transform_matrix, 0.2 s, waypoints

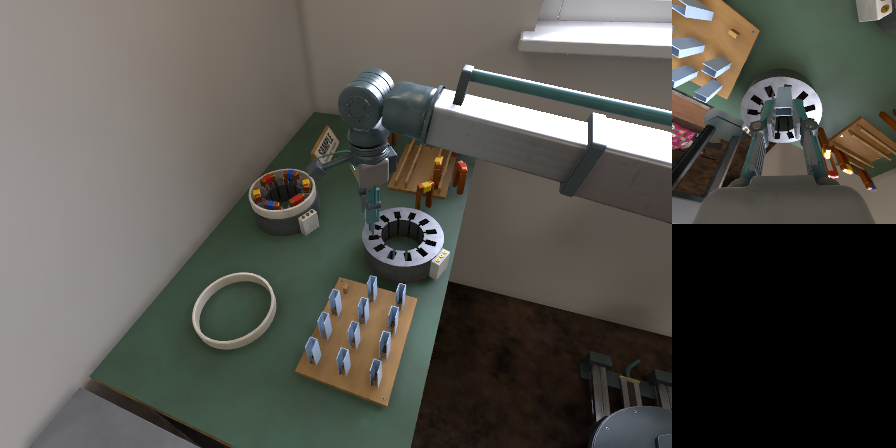R 839 -50 139, 0 1 -100, 61 -79 0, 20. Base. Camera 664 434 620, 33 -63 -70, -92 -38 -9
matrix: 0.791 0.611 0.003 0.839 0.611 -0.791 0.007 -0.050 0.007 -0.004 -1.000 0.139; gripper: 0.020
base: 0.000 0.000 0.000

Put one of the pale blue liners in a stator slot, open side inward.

matrix: 0.589 0.808 -0.004 0.832 0.808 -0.589 0.000 -0.107 -0.003 -0.003 -1.000 0.138; gripper: 0.015
